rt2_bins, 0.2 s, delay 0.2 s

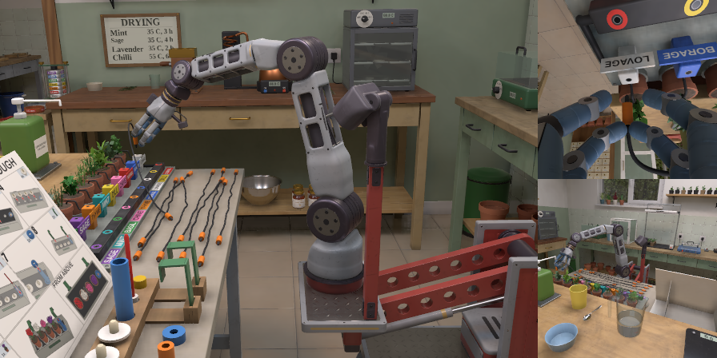R 879 -248 923, 65 -10 -75, 15 99 1, 30, tips 18 -23 146, 18 23 147, -18 9 145, -18 -8 145. Base. Camera 437 1382 1295, 3 -95 -30, -100 -2 -2

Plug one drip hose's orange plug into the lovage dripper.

0 127 129 121 128 126 128 195 128 128 128 128 128 128 128 128 128 128 128 128 128 128 128
